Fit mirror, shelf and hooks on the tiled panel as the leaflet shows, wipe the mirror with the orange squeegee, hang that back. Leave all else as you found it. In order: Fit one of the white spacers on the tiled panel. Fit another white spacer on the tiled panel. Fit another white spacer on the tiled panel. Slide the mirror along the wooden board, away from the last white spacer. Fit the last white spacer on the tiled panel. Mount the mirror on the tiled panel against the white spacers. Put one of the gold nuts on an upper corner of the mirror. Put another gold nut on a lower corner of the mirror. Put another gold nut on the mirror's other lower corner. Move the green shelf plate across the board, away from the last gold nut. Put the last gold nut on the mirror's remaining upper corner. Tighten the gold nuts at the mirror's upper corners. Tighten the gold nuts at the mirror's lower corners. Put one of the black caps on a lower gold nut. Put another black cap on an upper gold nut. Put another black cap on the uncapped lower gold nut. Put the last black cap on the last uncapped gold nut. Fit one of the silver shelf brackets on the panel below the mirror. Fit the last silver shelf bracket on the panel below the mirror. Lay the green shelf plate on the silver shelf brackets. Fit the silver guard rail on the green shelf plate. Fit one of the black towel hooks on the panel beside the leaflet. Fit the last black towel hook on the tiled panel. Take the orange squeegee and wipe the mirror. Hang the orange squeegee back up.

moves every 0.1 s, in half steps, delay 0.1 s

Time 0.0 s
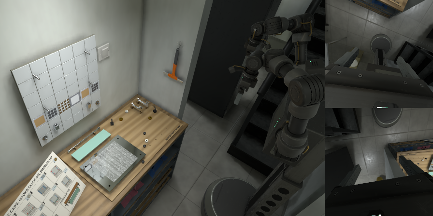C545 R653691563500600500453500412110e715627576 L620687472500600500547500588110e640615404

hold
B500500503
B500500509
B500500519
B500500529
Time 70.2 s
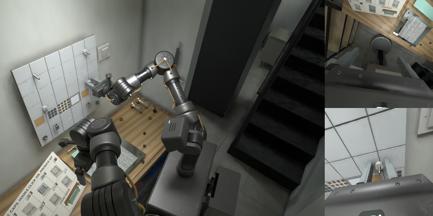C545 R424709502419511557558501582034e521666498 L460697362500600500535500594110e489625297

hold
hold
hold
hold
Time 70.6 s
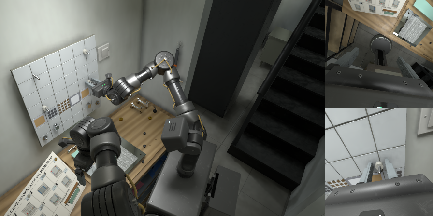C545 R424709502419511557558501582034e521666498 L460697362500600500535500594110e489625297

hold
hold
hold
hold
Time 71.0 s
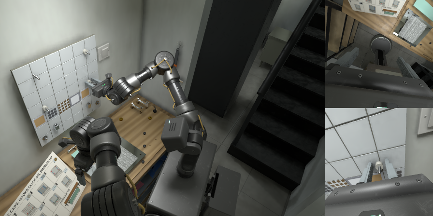C545 R424709502419511557558501582034e521666498 L460697362500600500535500594110e489625297

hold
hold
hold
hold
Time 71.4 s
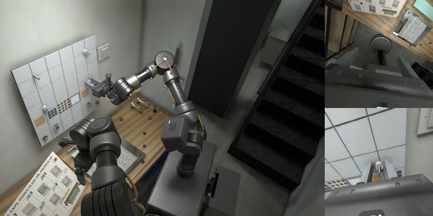C545 R424709502419511557558501582034e521666498 L460697362500600500535500594110e489625297

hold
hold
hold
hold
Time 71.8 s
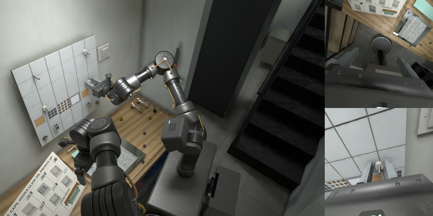C545 R424709502419511557558501582034e521666498 L460697362500600500535500594110e489625297

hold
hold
R516500488
R536500475
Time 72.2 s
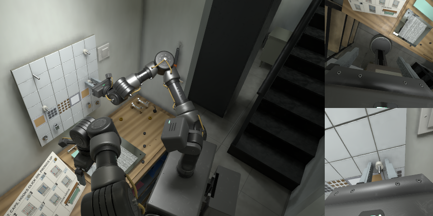C545 R425709502419511558558501581034e521666498 L460697362500600500535500594110e489625297

R552500461e476464456
R561500456500500500500e468436423
R560508462494498501500e478436426
R554518475485494504500e499460460
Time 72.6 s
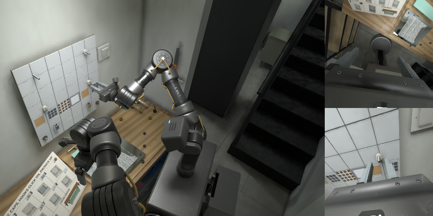C545 R435710494418511556557501582034e518659490 L460697362500600500535500594110e489625297

R542536492475490505500e538508533
R532548504467486506500
R527554512463486505500
R527552512461486507500
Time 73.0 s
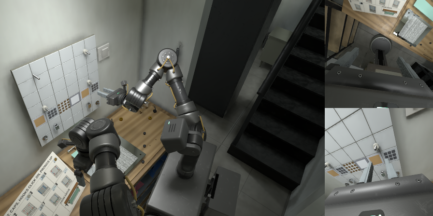C545 R443717492414517547550519584034e525660495 L460697361500600500535500594110e489625297

R527548506461484505500
R526542504463484505500
R526542504463486503500
R525544506461486503500
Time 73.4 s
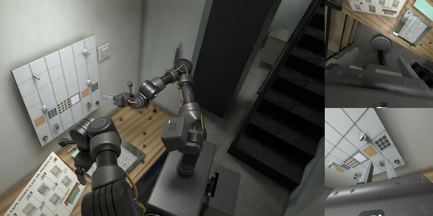C545 R448727494409525534542543580034e550688518 L460697362500600500535500594110e489625297

R525546506462486501500
R527546508462486501500
R527546506462488499500
R527546506460488497500
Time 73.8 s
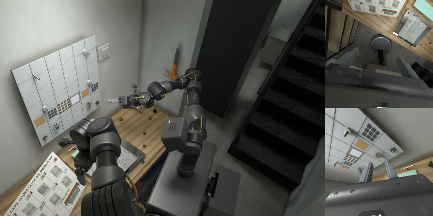C545 R453737495407532518535563569034e568704522 L460697362500600500535500594110e489625297

R525548506460488495500
R527550508460490495500
R527548508463492493500
R527548506463492491500
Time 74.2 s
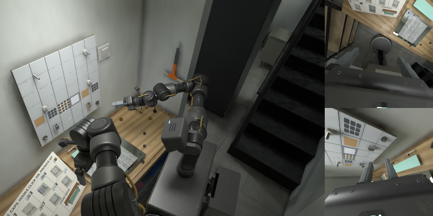C545 R459747496408538501533579551034e580712522 L460697362500600500535500594110e489625297

R527548506463492489500
R527548506461492489500
R527548506461492487500
R527548506464492485500
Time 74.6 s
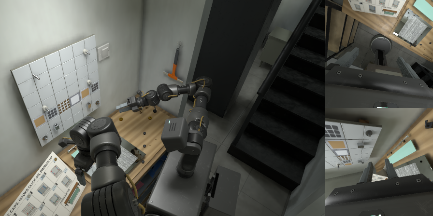C545 R464757497411543485537588531034e587715520 L460697362500600500535500594110e489625297

R527548506464494483500
R527548508464494483500
R529548506464494481500
R529546506466494481500
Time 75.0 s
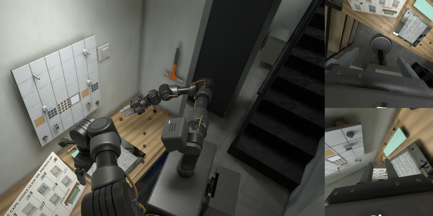C545 R470767499417547469547588510034e589717520 L460697362500600500535500594110e489625297

R529546506467494479500
R527546508467494477500
R527546508467496475500
R529546506469496476500
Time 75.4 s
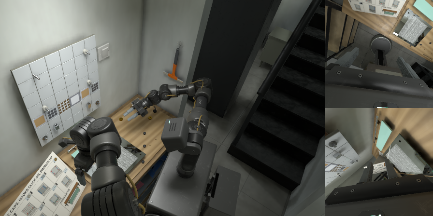C545 R476776500426550454559580491034e587717520 L460697362500600500535500594110e489625297

R529548506471494476500
R529548506471494474500
R529546506472496472500
R529546508472496472500
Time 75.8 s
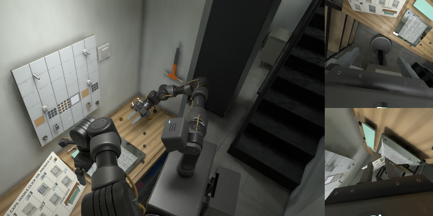C545 R482786501437551441573565478034e582718521 L460697362500600500535500594110e489625297

R525546506474494470500
R524550505476494472500
R516558502484498482500
R512566504
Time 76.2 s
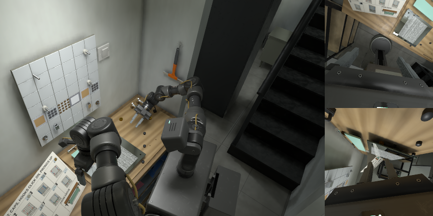C545 R487796503449550430584545470034e574719522 L460697362500600500535500594110e489625297

R506560501
R504552501
R500538500
R500526500
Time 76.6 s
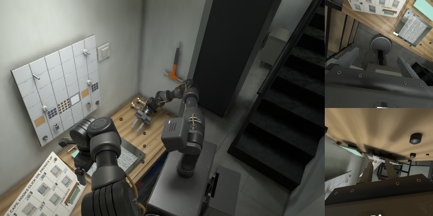C545 R489808503449550430585543469034e568724522 L460697362500600500535500594110e489625297

R498512500
R500504500
hold
hold
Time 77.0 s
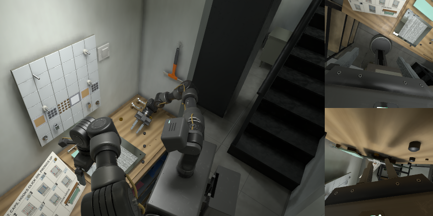C545 R488810503449550430585543469034e566726522 L460697362500600500535500594110e489625297

hold
hold
hold
hold
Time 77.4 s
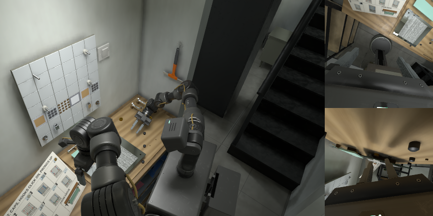C545 R488810503449550430585543469034e566726522 L460697362500600500535500594110e489625297

hold
hold
hold
hold
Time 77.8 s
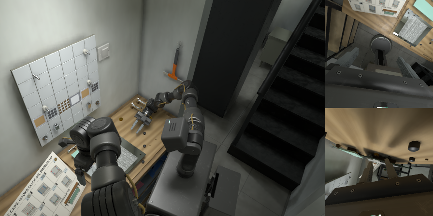C545 R488810503449550430585543469034e566726522 L460697362500600500535500594110e489625297

hold
R500472500500498500500
R498444500502498500503
R491428491508496501500
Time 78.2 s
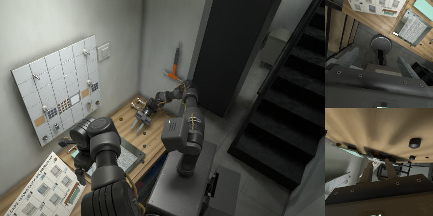C545 R488807503450550430585543470034e567726522 L460697362500600500535500594110e489625297

R483436477514492500510
R474458468524488501500
R467486463532484502507
R461502460534482501500
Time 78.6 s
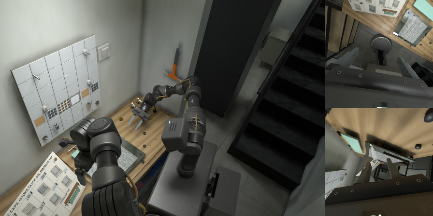C545 R485796499453558434586547481050e571719523 L460697362500600500535500594110e489625297

R457506460536482501507
R457508460536480501500
R457506460534480501507
R455508460534478499500
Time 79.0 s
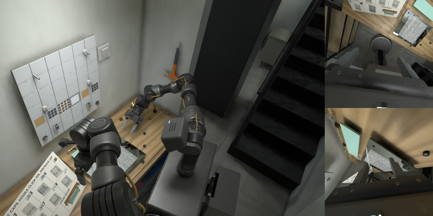C545 R476797491461573444587550505064e562715523 L460697362500600500535500594110e489625297

R453508463533478496505e413470490
R452510465533476496500
R452510465533476496500
R452512465531476494500
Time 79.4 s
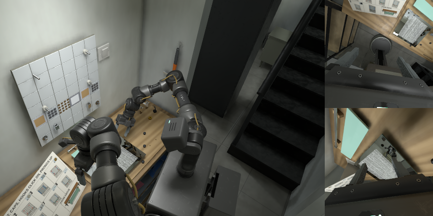C545 R466799483471586458585544530070e545710521 L460697362500600500535500594110e489624297

R448510467531474494500
R448512469531474492500
R446512470529474492500
R446512470527474492500
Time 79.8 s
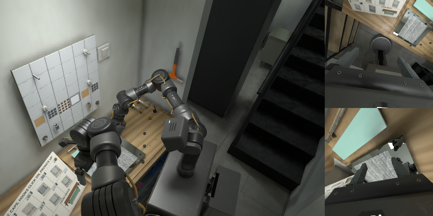C545 R456802477481594473579531553070e523706514 L460697362500600500535500594110e489625297

R444512470528472490500e398496432
R443514472528472488500
R443514474526474487500
R448512479522476489500
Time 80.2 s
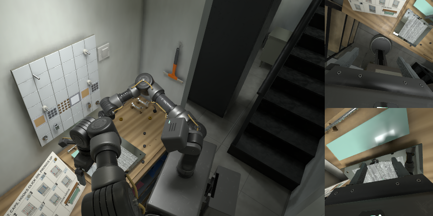C545 R444805471493599489568513572070e502704500 L460697362500600500535500594110e489625297

R458510482517480490500e437512431
R471506488513486494500e460514454
R485504492506492497500e478514473
R494502497504496499500
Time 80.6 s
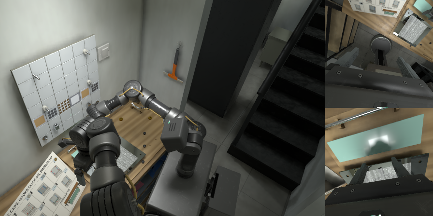C545 R436806468500600499559501581070e488706486 L460697361500600500535500594110e489625297

R498502500
L500498500
hold
hold
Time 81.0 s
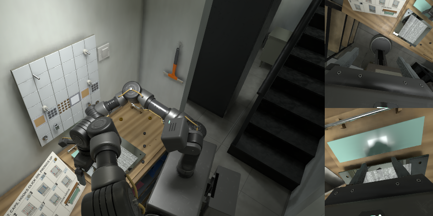C545 R436807467500600501558499582070e487707484 L460697362500600500535500594110e489625297

hold
hold
R502512498
R505528497
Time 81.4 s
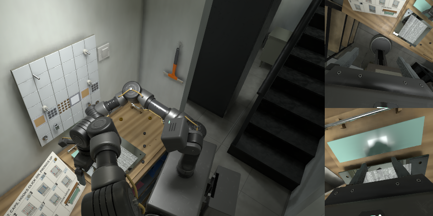C545 R436807467500600501558499582070e487707484 L460697362500600500535500594110e489625297

R507544495498502500500
R507548493
R514536488
R523518483
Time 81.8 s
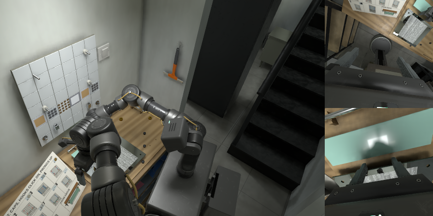C545 R437815466501600500558500581070e486712484 L460697362500600500535500594110e489625297

R529504482
R534504476
R534502476
R531502478
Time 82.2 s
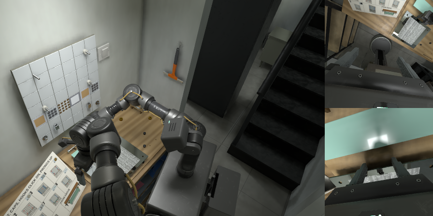C545 R442817462500600500559500581070e488713486 L460697362500600500535500594110e489625297

R531502478
R531502478
R526500483
R520500489
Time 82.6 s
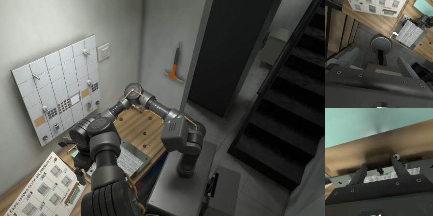C545 R448817458500600500559500581070e489713488 L460697362500600500535500594110e489625297

R511500493
hold
hold
R498476500
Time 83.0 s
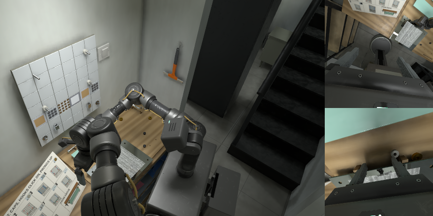C545 R449817458500600500559500581070e490713488 L460697362500600500535500594110e489625297

R500450500500498500493
R521428493498498500500e518444517
R551426481498500498480
R572434474499500496500
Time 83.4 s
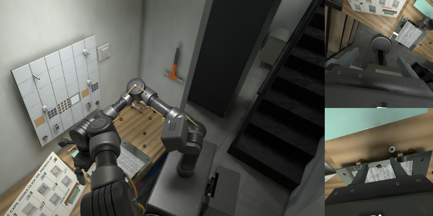C545 R452806456500600499558501581057e492707490 L460697362500600500535500594110e489624297

R580450475497500494487
R561474498495500491500
R530500528493500491500
R489526553493500491500
